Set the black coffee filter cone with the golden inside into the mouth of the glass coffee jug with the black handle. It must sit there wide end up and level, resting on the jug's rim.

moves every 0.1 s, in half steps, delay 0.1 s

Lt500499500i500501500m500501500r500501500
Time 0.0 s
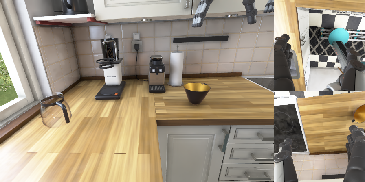C522 R656486419500600500400500508126t500425645i523574647m500574647r477574647e700465356 L562497367500600500600500492126t500576645i523426647m500426647r477426647e522462297

L500508506500498500500t500494500i500506500m500506500r500506500
L502520514501494499500t500488500i500512500m500512500r500512500
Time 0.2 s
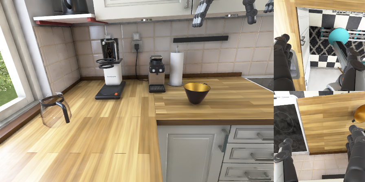C522 R656486419500600500400500508126t500425645i523574647m500574647r477574647e700465356 L562497367500600500600500492126t500575645i523427647m500427647r477427647e522462297

L504536527503486494500t500488500i500512500m500512500r500512500
L503552535504476493500t500490500i500511500m500511500r500511500
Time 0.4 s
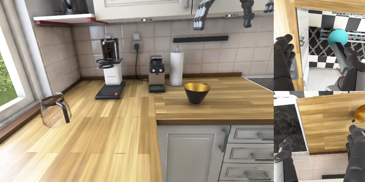C522 R656486419500600500400500508126t500425645i523574647m500574647r477574647e700465356 L562500369501600501600499496115t500568645i523435647m500435647r477435647e522463298

L503560538506470492500t500493500i500511500m500511500r500511500
L503556538507470490500t500495500i500511500m500511500r500511500
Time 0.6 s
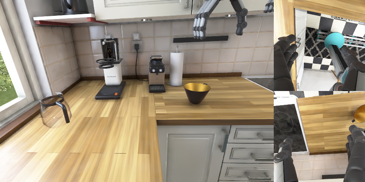C522 R656486419500600500400500508126t500425645i523574647m500574647r477574647e700465356 L563507373504600502600496506103t500562645i523441647m500441647r477441647e521464300

L503552535506470489500t500494500i500511500m500511500r500511500
L505548534507468490500t500493500i500511500m500511500r500511500
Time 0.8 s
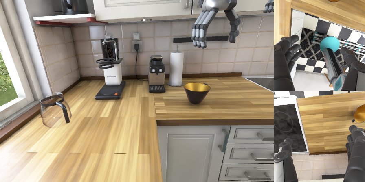C522 R656486419500600500400500508126t500425645i523574647m500574647r477574647e700465356 L563513378507600505598492518094t500559646i523448647m500448647r477448647e520467302

L503546533506468492500t500492499i500511500m500511500r500511500
L504544530506468492500t500491499i500512500m500512500r500512500
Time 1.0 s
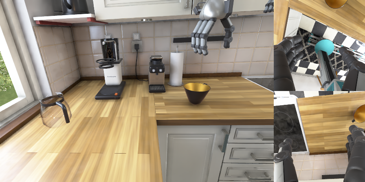C522 R656486419500600500400500508126t500425645i523574647m500574647r477574647e700465356 L564518381510599509595488530084t500556646i523454647m500454647r477454647e519469303

L504544530507468490500t500490500i500512500m500512500r500512500
L502544528507468490500t500490500i500511500m500511500r500511500
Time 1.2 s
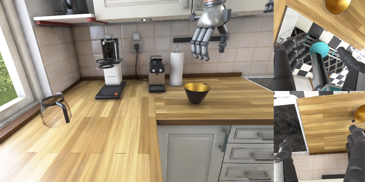C522 R656486419500600500400500508126t500425645i523574647m500574647r477574647e700465356 L564523385512599512590484541072t500551645i523461647m500461647r477461647e519470304

L502544528507470490500t500490500i500505500m500505500r500505500
L505544528507470490500t500490500i500504500m500504500r500504500
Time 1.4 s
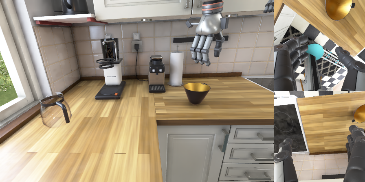C522 R656486419500600500400500508126t500425645i523574647m500574647r477574647e700465356 L565528388514598516583479551061t500546645i523467647m500467647r477467647e518472305

L505544528506468492500t500489500
L504544530506468492500t500499500
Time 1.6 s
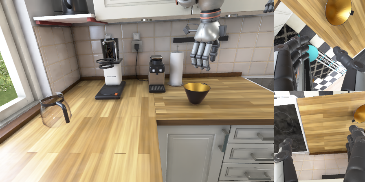C522 R656486419500600500400500508126t500425645i523574647m500574647r477574647e700465356 L565533392516597520576475560054t500541645i523469647m500469647r477469647e517474306

L503548533507468490500t500492499i500506499m500506499r500506499
L505550534507468490500t500497500i500501500m500501500r500501500
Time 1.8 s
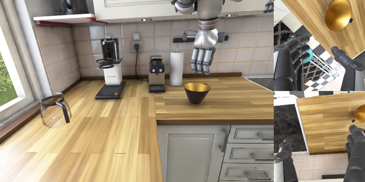C522 R656486419500600500400500508126t500425645i523574647m500574647r477574647e700465356 L566538395516596524567472569050t500538645i523470647m500470647r477470647e517474308

L505554534506470492500t500495500
L505558537504470490500t500494499i500501500m500501500r500501500
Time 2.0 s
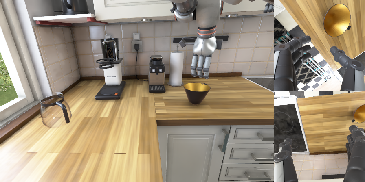C522 R656486419500600500400500508126t500425645i523574647m500574647r477574647e700465356 L566544399516595528556468576045t500535645i523472647m500472647r477472647e517475310

L506564541506472492500t500497500i500499500m500499500r500498500
L506566544506478494500i500499500m500499500r500499500
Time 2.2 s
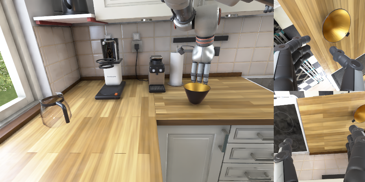C522 R656486419500600500400500508126t500425645i523574647m500574647r477574647e700465356 L567551403516594531546465581043t500532645i523472647m500472647r477472647e518475314

L505556537504486496500
L504538527
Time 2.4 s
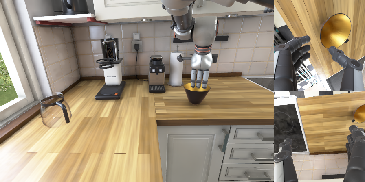C522 R656486419500600500400500508126t500425645i523574647m500574647r477574647e700465356 L567558408516593534539463584043t500531645i523471647m500471647r477471647e520475319

L501520513
L500506503
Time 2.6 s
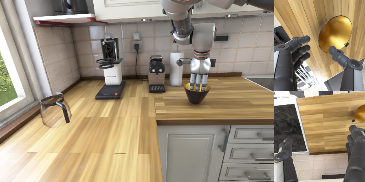C522 R656486419500600500400500508126t500425645i523574647m500574647r477574647e700465356 L568562411516592535538462584043t500531645i523471647m500471647r477471647e521476323

hold
hold
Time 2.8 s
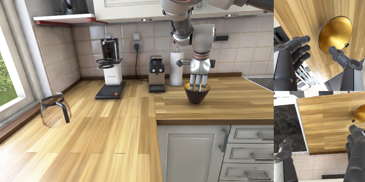C522 R656486419500600500400500508126t500425645i523574647m500574647r477574647e700465356 L568562411516592535538462584043t500531645i523471647m500471647r477471647e521476324

L501502501t500499500i500501500m500501500r500501500
L500510506t500494500i500506500m500506500r500506500
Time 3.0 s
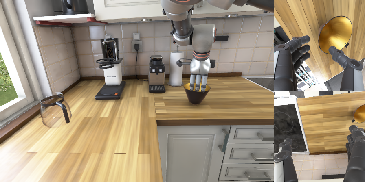C522 R656486419500600500400500508126t500425645i523574647m500574647r477574647e700465356 L568562411516592535538462584043t500531645i523471647m500471647r477471647e521476324

L500520508t500488500i500512500m500512500r500512500
L501530513t500488500i500512500m500512500r500512500
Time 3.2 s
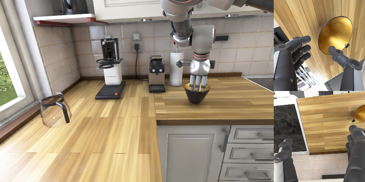C522 R656486419500600500400500508126t500425645i523574647m500574647r477574647e700465356 L568564412516592535538462584038t500529645i523473647m500473647r477473647e521476325

L502538517t500496500i500501500m500501500r500501500
L504540518500502500500t500493498i500504499m500504499r500504499
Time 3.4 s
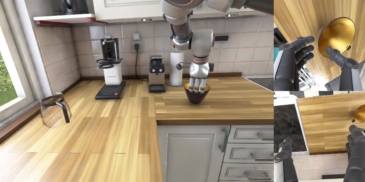C522 R656486419500600500400500508126t500425645i523574647m500574647r477574647e700465356 L568568413516592535538462584023t500522645i523481647m500481647r477481647e522477327

L504538516t500498500i500503500m500503500r500503500
L503530511500500500500t500497499i500502499m500502499r500502499
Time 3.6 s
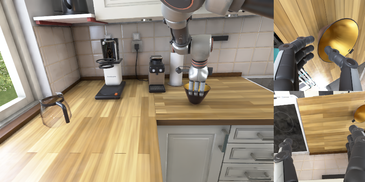C522 R656486419500600500400500508126t500425645i523574647m500574647r477574647e700465356 L569572415516593534539462584021t500520644i523481647m500481647r477481647e523478331

L504522507t500491498i500505499m500505499r500505499
L503518506t500499500i500502500m500502500r500502500
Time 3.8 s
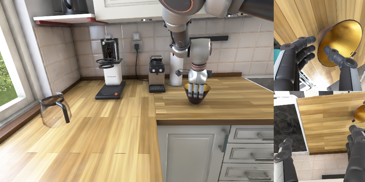C522 R656486419500600500400500508126t500425645i523574647m500574647r477574647e700465356 L569575416516593534539462584018t500519644i523483646m500483646r477483646e524479333

L503514506t500498500i500501500m500501500r500501500
Lt500492497i500505499m500505499r500505499
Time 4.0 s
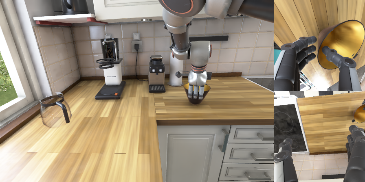C522 R656486419500600500400500508126t500425645i523574647m500574647r477574647e700465356 L569577417516593534539462584013t500515644i523485646m500485646r477485646e525480335

Lt500499500i500501500m500501500r500501500
L500500500t500495498i500503499m500503499r500503499
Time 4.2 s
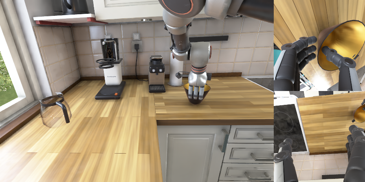C522 R656486419500600500400500508126t500425645i523574647m500574647r477574647e700465356 L569578417516593534539462584009t500513643i523486646m500486646r477486646e525480336

Lt500500502i500502501m500502501r500502501
Li500503501m500503501r500503501
Lt500500502i500503501m500503501r500503501
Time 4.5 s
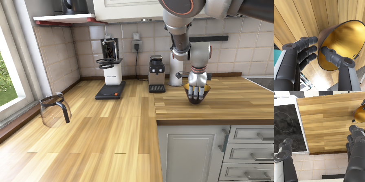C522 R656486419500600500400500508126t500425645i523574647m500574647r477574647e700465356 L569578417516592535538462584006t500512643i523487646m500487646r477487646e525480336

Lt500498501i500504500m500504500r500504500
Lt500496501i500505500m500505500r500505500
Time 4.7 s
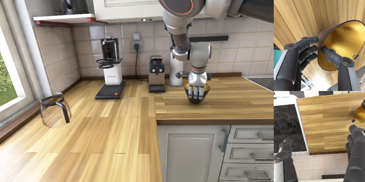C522 R656486419500600500400500508126t500425645i523574647m500574647r477574647e700465356 L569578417516592535539462584005t500512644i523489647m500489647r477489647e525480336

Lt500496500i500505500m500505500r500505500
Lt500495500i500505500m500502500r500505500
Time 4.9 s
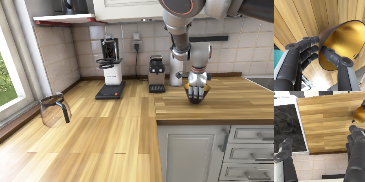C522 R656486419500600500400500508126t500425645i523574647m500574647r477574647e700465356 L569578417516592535539462584002t500511645i523491647m500491647r477491647e525480336

Lt500494497i500502499m500504498r500502499
Lt500488493i500504497m500508496r500504497
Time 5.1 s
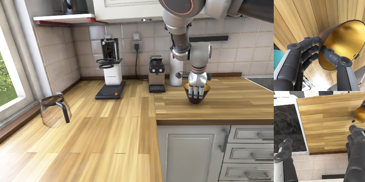C522 R656486419500600500400500508126t500425645i523574647m500574647r477574647e700465356 L569578417516592535539462584000t500510645i523494647m500492648r477494647e525480336

L500498500t500483490i500507496m500511495r500507496
L499486499i500507496m500512494
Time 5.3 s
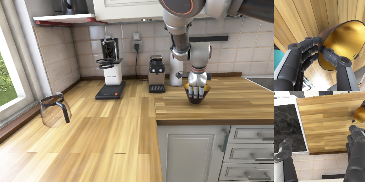C522 R656486419500600500400500508126t500425645i523574647m500574647r477574647e700465356 L569578417516592535539462584000t500508645i523495646m500491647r477496646e525480336

L497472494i500508497m500513494
L486452483
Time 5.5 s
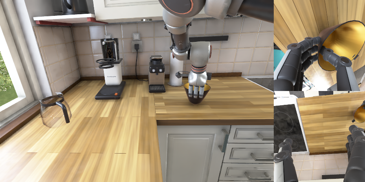C522 R656486419500600500400500508126t500425645i523574647m500574647r477574647e700465356 L569577417516592535539462584000t500507644i523495645m500491647r477497645e525479335

L472434474i500507497
L460432469
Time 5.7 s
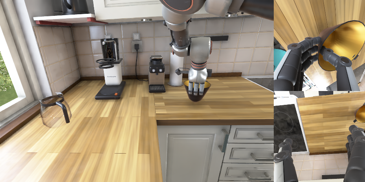C522 R656486420500600500400500508126t500425645i523574647m500574647r477574647e700465356 L568571416516592535539462584000t500507644i523496645m500492647r477498645e523478331

L453438468
L461454474
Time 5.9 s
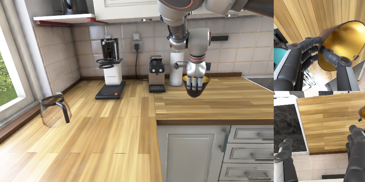C522 R656486419500600500400500508126t500425645i523574647m500574647r477574647e700465356 L564564412516592535539462584000t500507644i523496646m500492647r477498645e520478323

L474472484
L487488493
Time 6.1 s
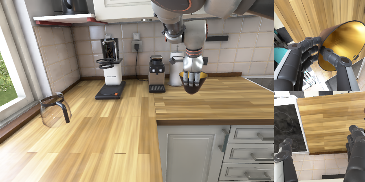C522 R655486419500600500400500508126t500425645i523574647m500574647r477574647e700465356 L559558409516592535538461584000t500507644i523496645m500492647r477498645e517480316

hold
hold
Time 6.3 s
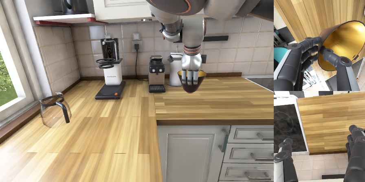C522 R656486419500600500400500508126t500425645i523574647m500574647r477574647e700465356 L557556408516592535539462584000t500507644i523496645m500492647r477498645e516481314

hold
B500501500
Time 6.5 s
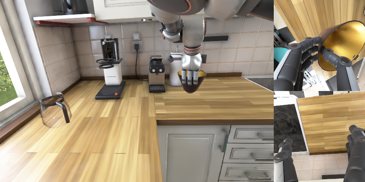C522 R656486419500600500400500508126t500425645i523574647m500574647r477574647e700465356 L558557408516592535539462584000t500507644i523496645m500492647r477498645e516481315

B500508500
B500521500
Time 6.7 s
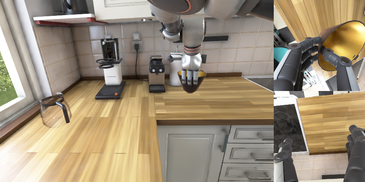C522 R655486419500600500400500508126t500425645i523574647m500574647r477574647e700465356 L557556408516593535539462584000t500507644i523496645m500492647r477498645e516481315

Lt500485492m500514494 B500535500
B499547500
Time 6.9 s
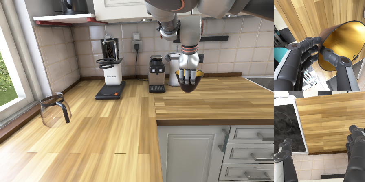C522 R651486420499600500400499508126t500425645i523574647m500574647r477574647e696465356 L553556409515593535539462584000t500507644i523496645m500492647r477498645e512481315

B499555500
B500558500
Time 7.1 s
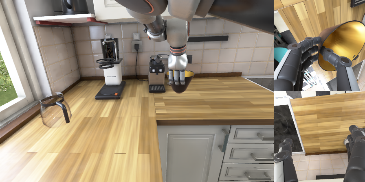C522 R639486420500600500400500508126t500425645i523574647m500574647r477574647e686465357 L540557409516593534539462584000t500507644i523496645m500492647r477498645e502481316

B500556500
B499551500
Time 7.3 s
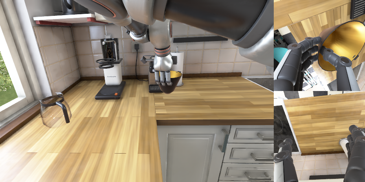C522 R624486421500600500400500508126t500425645i523574647m500574647r477574647e673465358 L526557410516592535538462584000t500507644i523496645m500492647r477498645e489481317

B499543500
B500531500
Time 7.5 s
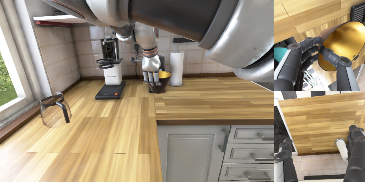C522 R613486422500600500400500508126t500425645i523574647m500574647r477574647e661465358 L515557411516593534539462584000t500507644i523496645m500492647r477498645e477481317

B500517500
hold
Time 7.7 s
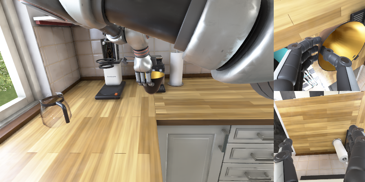C522 R606486422500600500400500508126t500425645i523574647m500574647r477574647e653465359 L508557411516592534538462584000t500507644i523496645m500492647r477498645e469481318

hold
hold
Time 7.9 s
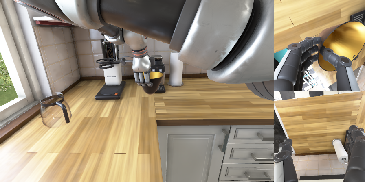C522 R607486423500600500400500508126t500425645i523574647m500574647r477574647e652465359 L509557412516592534538462584000t500507644i523496645m500492647r477498645e467481318

hold
hold
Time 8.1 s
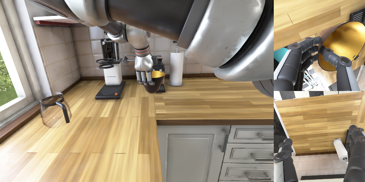C522 R609486423500600500400500508126t500425645i523574647m500574647r477574647e652465359 L510556411516593535539462584000t500507644i523496645m500492647r477498645e468481318

hold
Li500506497m500515493
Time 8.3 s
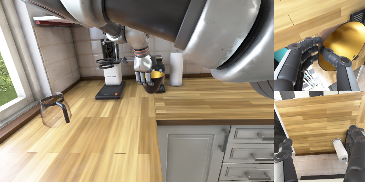C522 R607486423500600500400500508126t500425645i523574647m500574647r477574647e652465359 L509557411516592534539462584000t500507644i523496645m500492647r477498645e468481318

hold
hold
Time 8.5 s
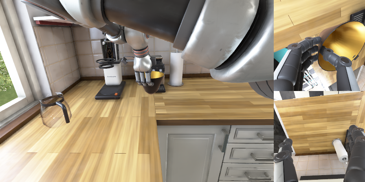C522 R608486423500600500400500508126t500425645i523574647m500574647r477574647e652465359 L509557411516593534539462584000t500507644i523496645m500492647r477498645e468481318

hold
L484498498500498500500
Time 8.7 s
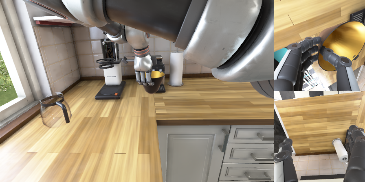C522 R608486423500600500400500508126t500425645i523574647m500574647r477574647e652465359 L510556411516593535539462584000t500507644i523496645m500492647r477498645e468481318

L466494496500494500500
L445488492500486500500
